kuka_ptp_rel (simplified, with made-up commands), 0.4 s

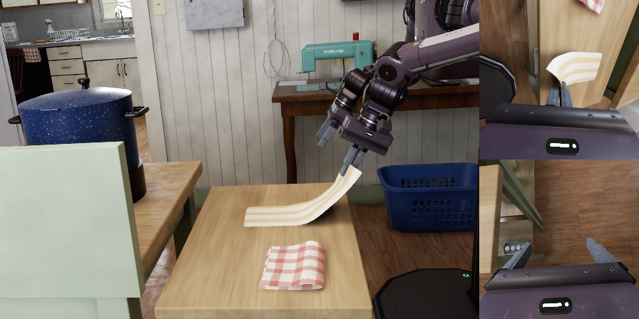R joints 0 44 -45 131 -2 -77 61, 403 -121 795, 56 0 -83, 0 -100 0, 110. L joints 101 99 -126 140 -49 -35 27, 360 310 829, 45 0 -89, 89 1 45, 3. Torso joints 675. Camera 449 1464 1224, 13 -95 -29, -99 -11 -8

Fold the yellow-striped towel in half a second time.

R: PTP_REL {A1 -0.22, A2 -0.29, A3 0.40, A4 0.05, A5 -0.17, A6 -0.16, A7 -0.24}
L: PTP_REL {A1 -10.68, A2 4.62, A3 0.57, A4 1.78, A5 13.26, A6 -3.41, A7 -11.08}
L: GRIP(0.0)
SET_torso({t1 -1.0})
